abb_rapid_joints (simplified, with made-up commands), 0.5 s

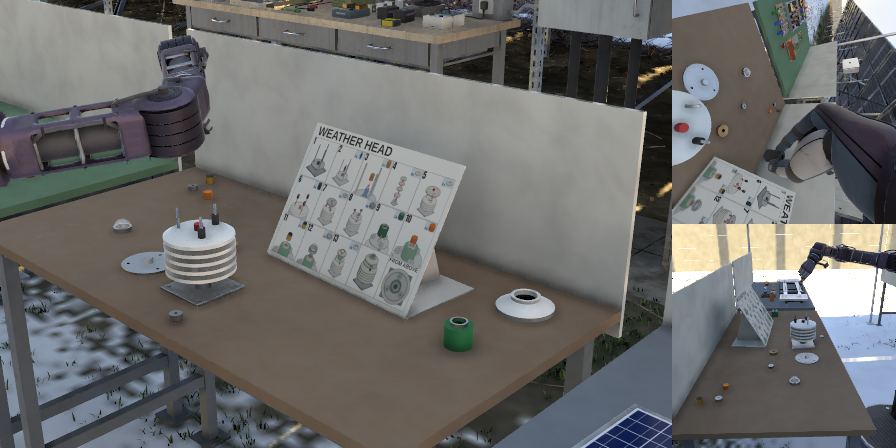R joints 100 58 -89 98 86 -50 -36, 591 -207 338, 53 -22 -82, 38 92 0, 3, tips 12 28 105, 13 49 106, 5 37 54, -8 36 48, -18 34 44. Torso joints 756. Base. Camera -741 -1252 791, 81 46 -36, 49 -87 -1
MoveAbsJ [100.1,57.7,-89.3,98.2,86.0,-50.0,-35.6], v10, fine, tool0;
g_MoveTo 3.1;
Set_thumb [12.1,27.6,104.7];
Set_index [13.1,49.5,105.8];
Set_middle [5.4,37.2,54.3];
Set_ring [-8.4,35.7,47.9];
Set_little [-18.3,34.4,43.6];
Set_torso [756.4];
Set_base [0.0,0.0,0.0];

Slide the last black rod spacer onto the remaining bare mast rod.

MoveAbsJ [91.0,54.9,-92.5,106.9,62.0,-45.6,-11.1], v200, fine, tool0;
g_MoveTo 0.0;
Set_thumb [13.7,37.2,101.9];
Set_index [14.3,40.0,102.7];
Set_middle [5.4,37.1,54.1];
Set_ring [-8.4,35.8,47.7];
Set_little [-18.1,34.5,43.6];
Set_base [0.0,-0.1,0.0];
